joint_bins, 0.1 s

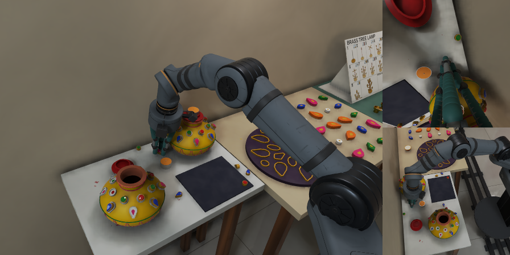R joints 40 -50 61 60 -19 55 -114, 721 -20 777, 21 -1 -98, 91 36 19, 17. Torso joints 667. Base. Camera 69 353 1426, 64 -49 -59, -56 -82 7

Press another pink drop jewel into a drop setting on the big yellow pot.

129 126 126 130 128 128 129 0 128 128 128 128
